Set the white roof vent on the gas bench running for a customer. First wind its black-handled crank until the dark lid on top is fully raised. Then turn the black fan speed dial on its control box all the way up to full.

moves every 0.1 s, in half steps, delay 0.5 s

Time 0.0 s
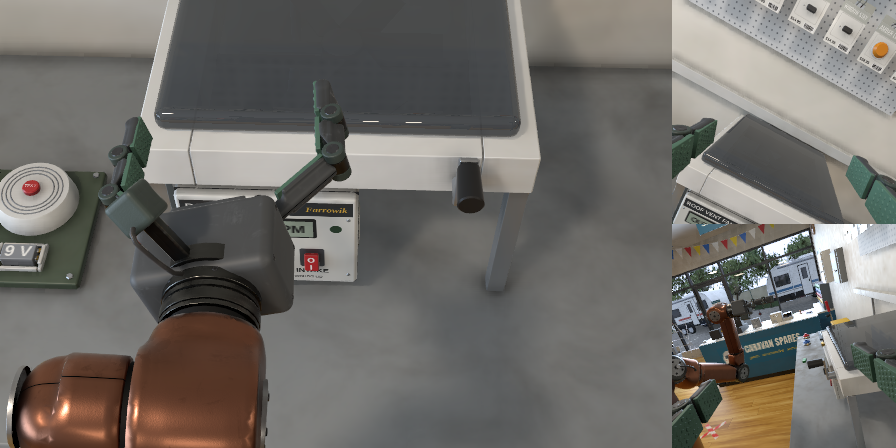C553 R618631389401507491491502600138e693695343 L478624373498507600597477503138e459702290

hold
L508502501496502500500
L522506504488504504500
L545510506477506509500
L566516506466508511500
L582518504458510514500
L590520500454512514491
L593520497453512516500
L593522497451510516478
L592526499452510514500
L590530505452508514476
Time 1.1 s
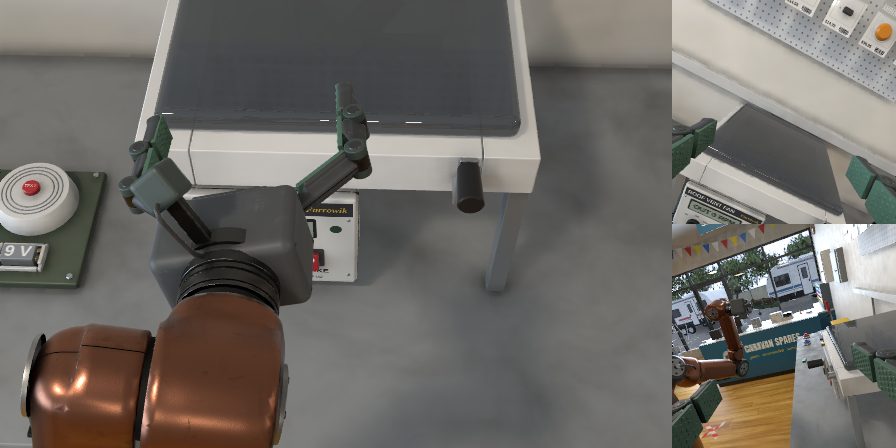C553 R618631389401507491491502600138e693695343 L483626374501517599598480503138e454695291

L578530508457508511500
L558526511467506509500e503354480
L543520512477504504500e507386475
L532518512482504502500e510406474
L529518513485504501500e514430492
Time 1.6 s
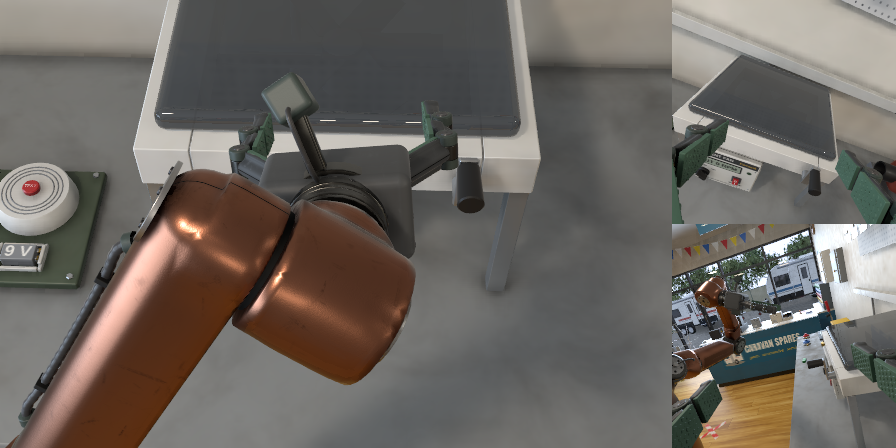C553 R618631389401507491491502600138e693695343 L502630374504548588600491500116e445662295

L528518515483504500485e516454521
L536528524478502500500e522496583
L547538535471502502500e535524638
L555554547466504506473e553538668
L561570558459504508500e563526659
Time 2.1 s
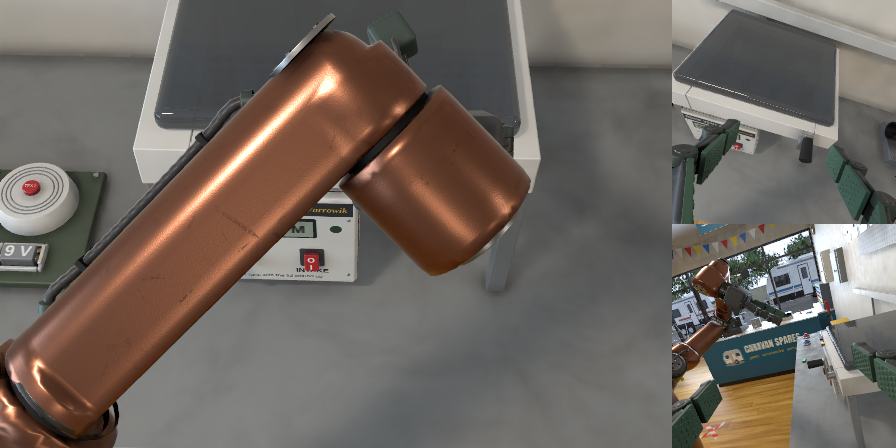C553 R618631389401507491491502600138e693695343 L514635376502567574600498499101e446632291

L561580560457502507480e567508633
L548580553459502506500e559496598
L533574543464500504500e545492567
L516560530473500503500e529498541
L507544520480500501500
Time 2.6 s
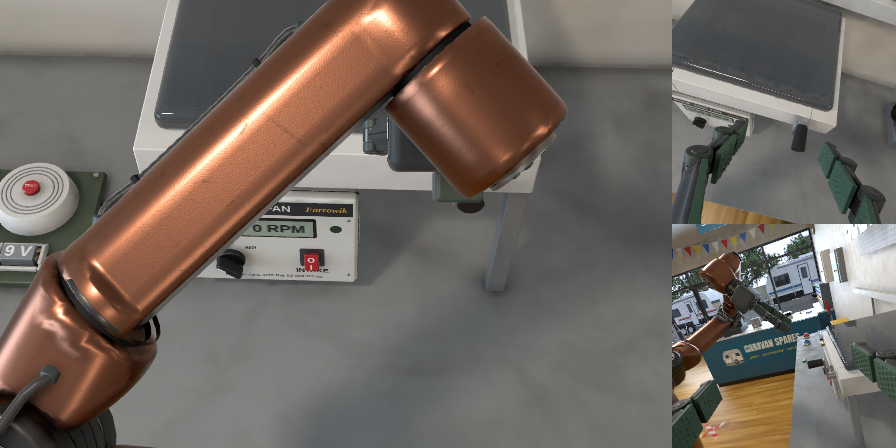C553 R617631389401507491491502600138e693695343 L521642381502579561600499498081e451630308

L505524510
R501498498 L501510503
hold
hold
L501500498
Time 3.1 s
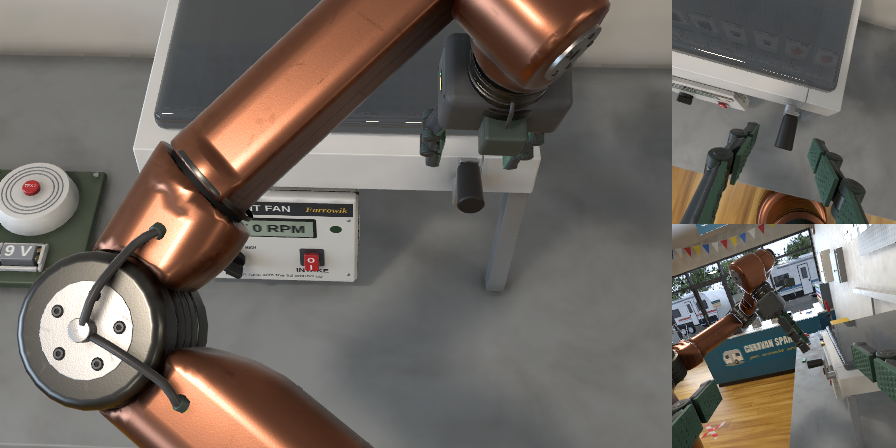C553 R618631389401507491491502600138e693695343 L531657392499593537600502497061e462631328

L500502500500500500489
L504516501
L507538505500500500480
L507558509
L506566513
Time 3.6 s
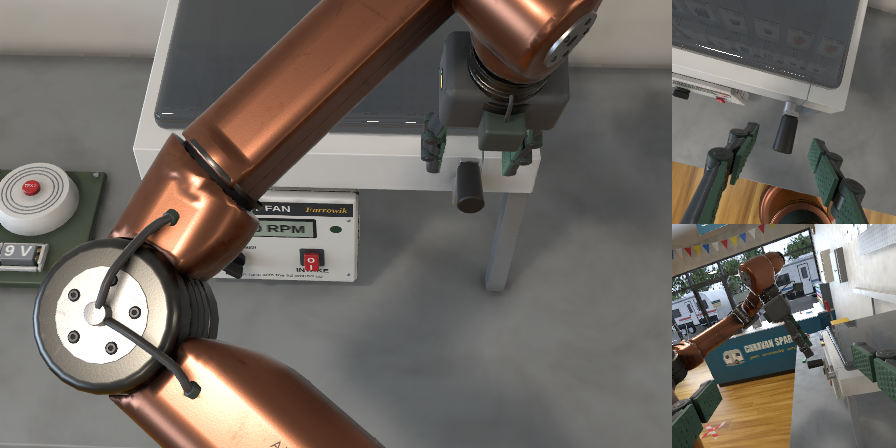C553 R618631389401507491491502600138e693695343 L531660393499595533600502496061e463631330

L504554512
hold
hold
L500502500500500500479
hold
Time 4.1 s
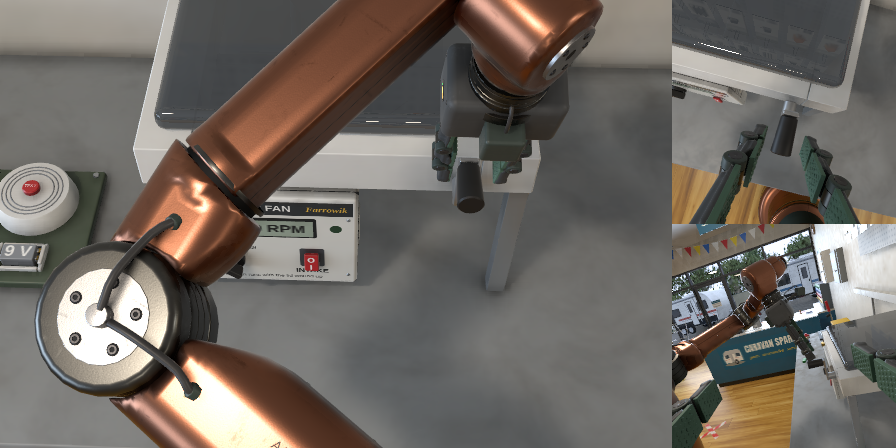C553 R618631389401507491491502600138e693695343 L532665394499595532600502496040e463634330

hold
hold
hold
hold
L501500498500500500492
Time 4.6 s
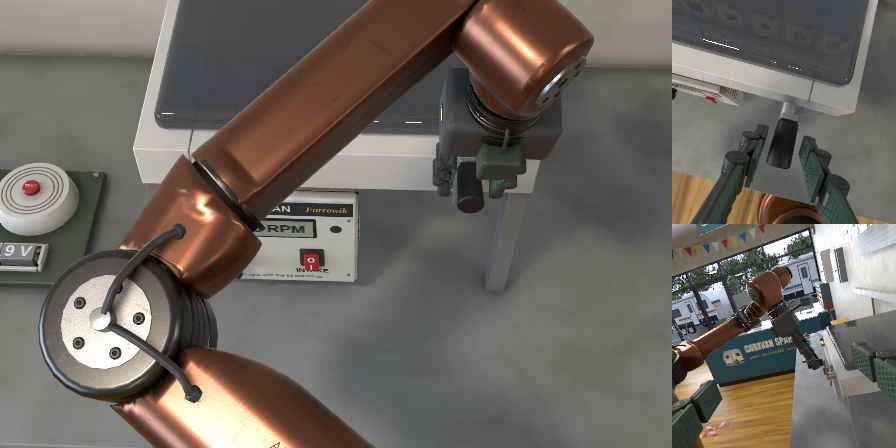C553 R618631389401507491491502600138e693695343 L532672395499595533600502496038e463636331

L516500498
L539500498
L563518496
L585544496
L579576496
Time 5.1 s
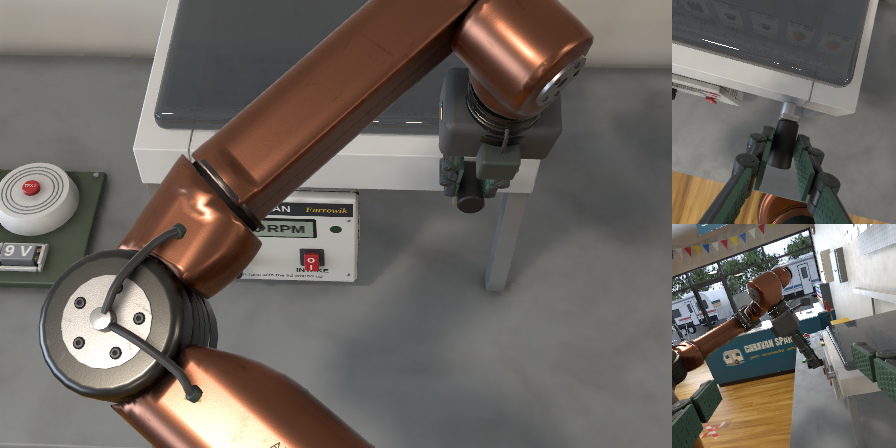C553 R618631389401507491491502600138e693695343 L532672395499595532600502496026e463637331

L562606496
R500500500 L529622498
L496630499
L462620498
L435606501
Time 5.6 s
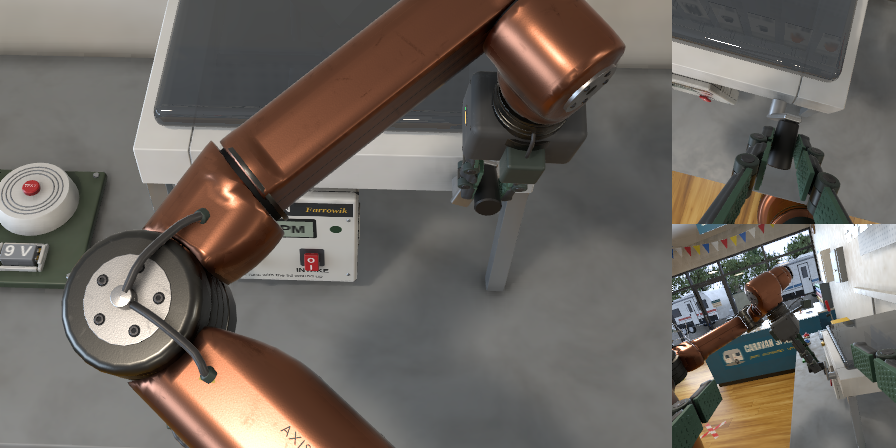C553 R617631389401507491491502600138e693695343 L538674395496594533600505497026e467637336

L414578501
L399548502499500497504
L392508502
L397466501501500503490
R499498497 L409426502500500500500
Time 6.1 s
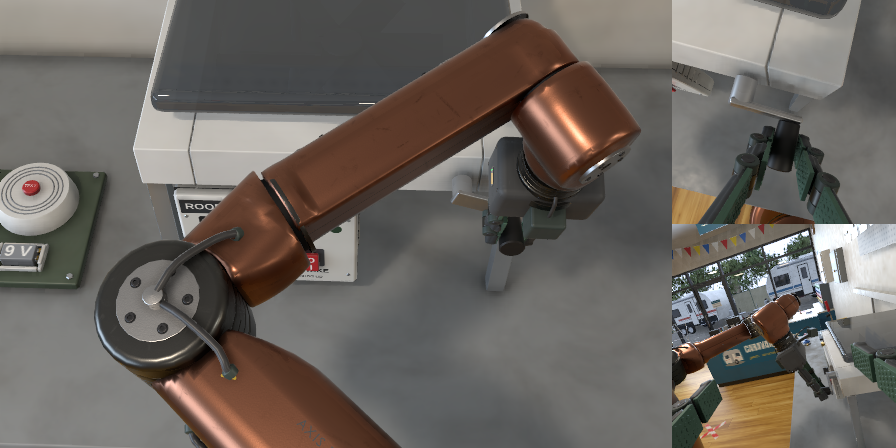C553 R618631389401507491491502600138e693695343 L544695395498594533600503496026e467647337

L429396501
L460376499
L492364499
L525370497501500498504
L555384495
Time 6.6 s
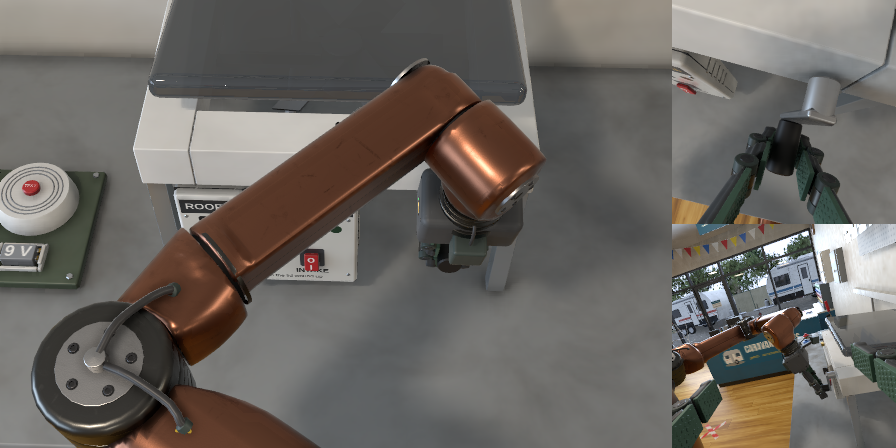C553 R618631389401507491491502600138e693695343 L527704396499595533600503496025e457648324

L579412494501500498490
L599438493e549478568
R503500497 L607480494e551494569
L616516493e549510564
L607558494502502490504e535534548
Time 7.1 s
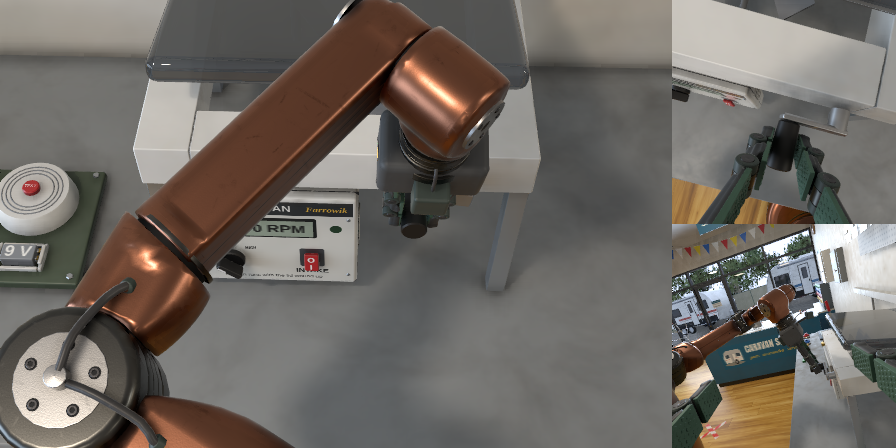C553 R617631389401507491491502600138e693695343 L519683396498595532600503497026e456639321

L588592495e528552539
L555612497e512560520
L520606497e499550504
L503580497
L497552497498500495490
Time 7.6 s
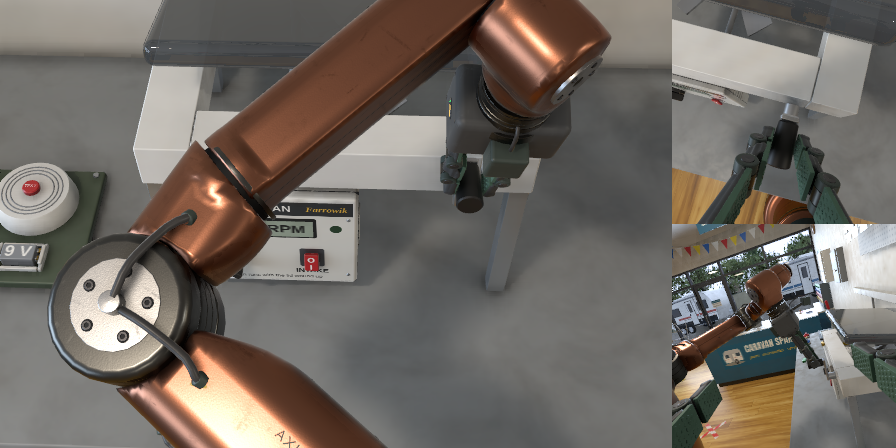C553 R617631389401507491491502600138e693696343 L535672396495594533600506497026e465635334

hold
R500500500
L501508498498500499504
hold
hold
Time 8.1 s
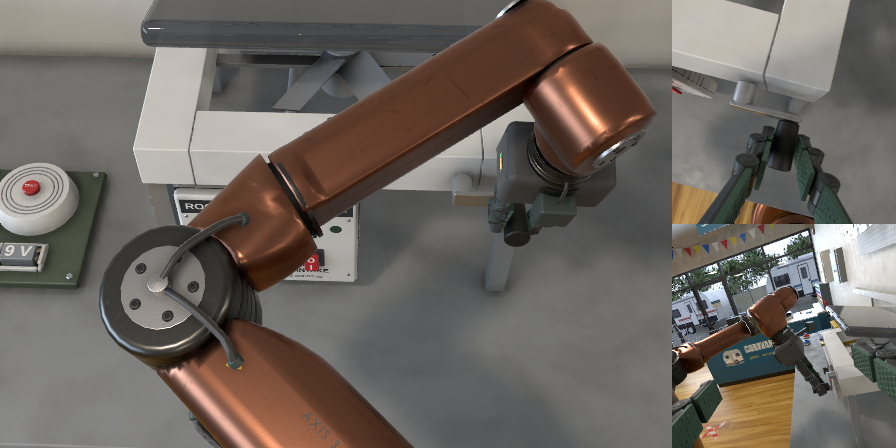C553 R618631389401507491491502600138e693695343 L546689395497594533600504496026e469643339

hold
L499506497
hold
hold
hold
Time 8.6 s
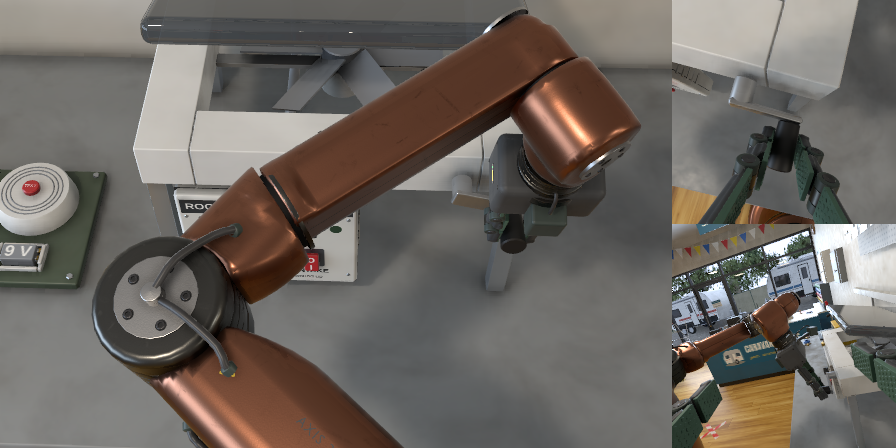C553 R618631389401507491491502600138e693695343 L546692395499594533600502496025e468645338

L491532496
L479556498
L456578498
L432582500498500499490
L410564500
L397534501499500497504
L392496502
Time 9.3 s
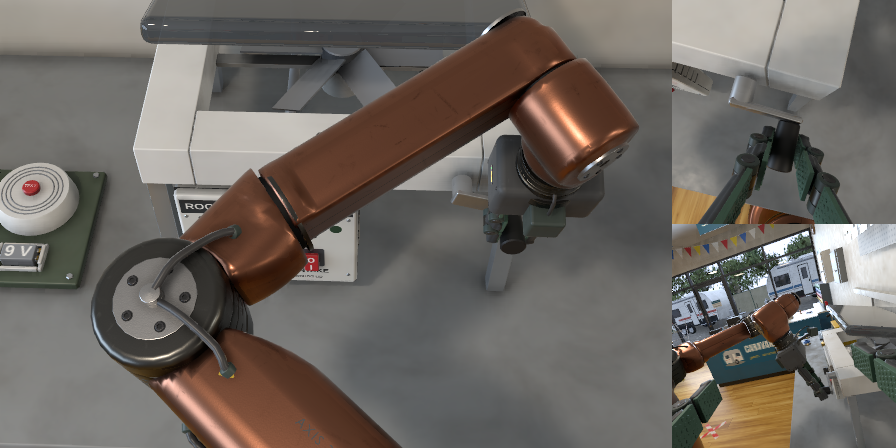C553 R618631389401507491491502600138e693695343 L545693395499594533600502496025e468645338

L395456500
L414416501
L438390500
L471376497
L503368497501500498490
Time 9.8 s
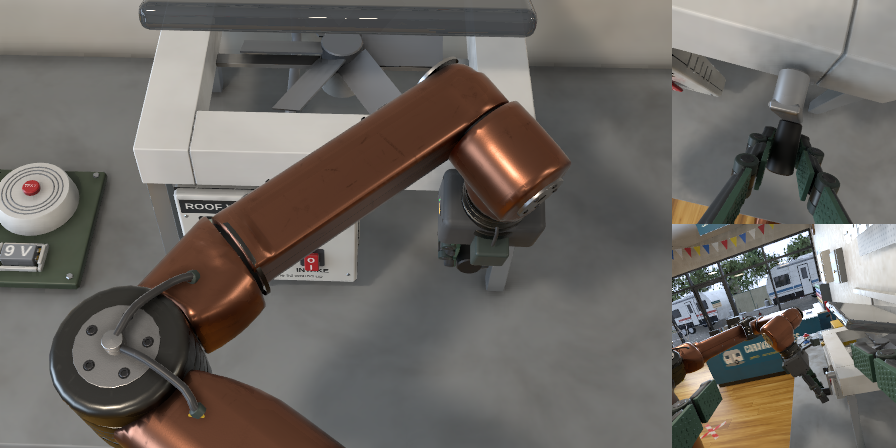C553 R619631389401507491491502600138e693695343 L533705396499594533600502496026e460649329

L534380496501500498504
L536414496
L525448497501502496490
L510476497
L499500497500500500504
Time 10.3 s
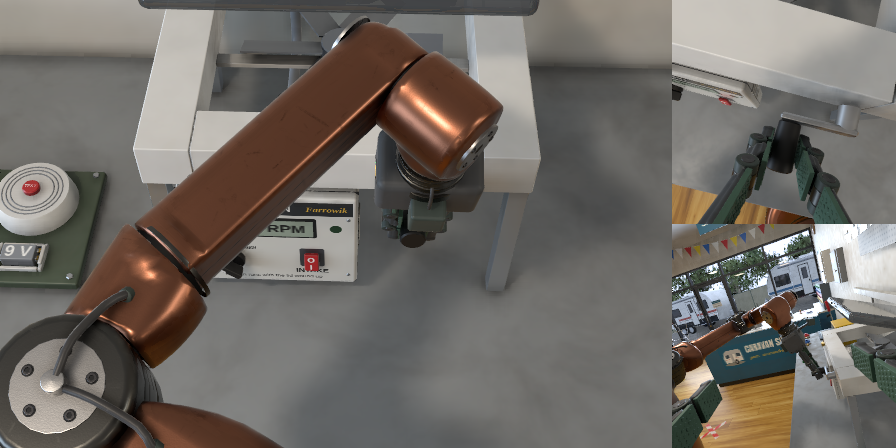C553 R617631389401507491491502600138e693695343 L518689396498595532600503497026e454640319

hold
hold
hold
hold
L497500497499500497513
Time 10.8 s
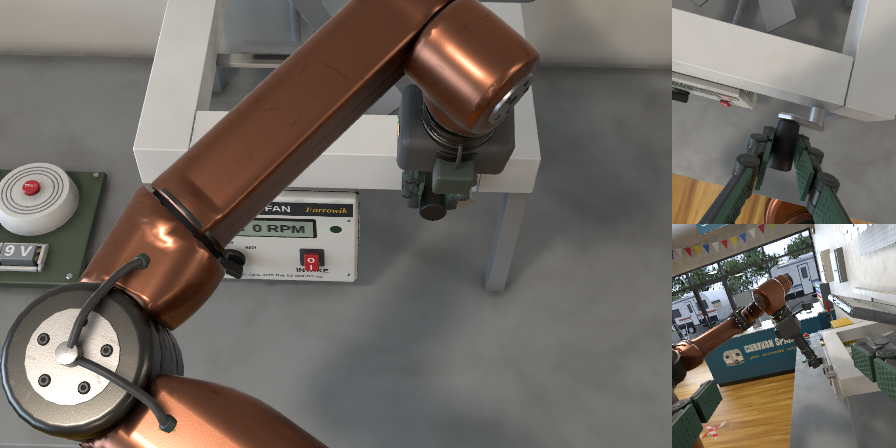C553 R618631389401507491491502600138e693695343 L523677396498595533600504496025e457637323

hold
L496498499
L496496499
hold
hold
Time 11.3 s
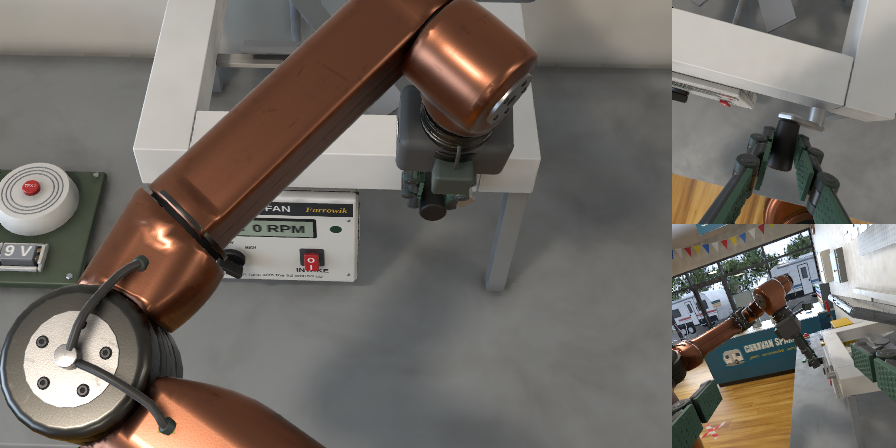C553 R618631389401507491491502600138e693695343 L523678396498595532600503497026e457637323

hold
L500498500500500500481
hold
hold
hold
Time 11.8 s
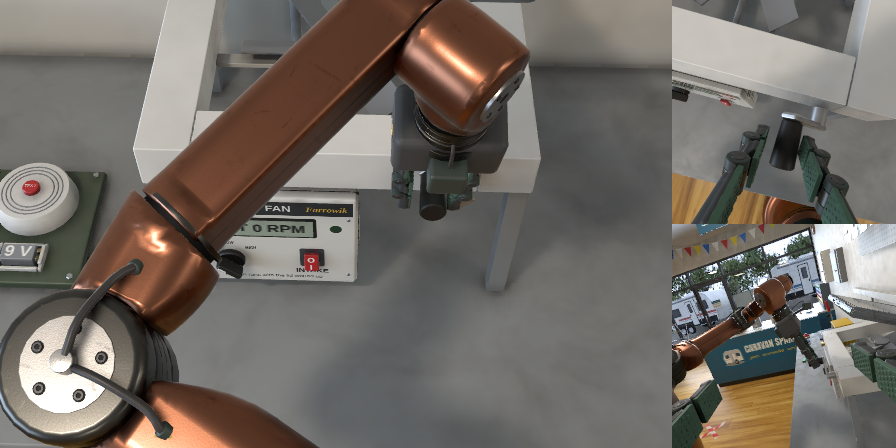C553 R618631389401507491491502600138e693695343 L522677396499595532600502496038e457637322

hold
hold
hold
L496498499502500501493
L507490498502500501504
L524474499
